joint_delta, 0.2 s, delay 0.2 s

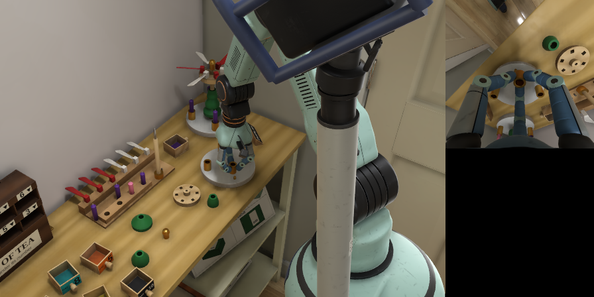R joints 23 24 124 8 25 -49, 343 -156 862, -1 1 -100, 95 32 -1, 15, tips 0 -16 146, 14 8 146, -13 8 145. Torso joints 271. Base. Camera -197 725 1815, 41 -63 -65, -83 -55 1

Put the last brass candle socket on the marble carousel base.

R516515488497497515485t500513494i483491490m516491490 B500500500
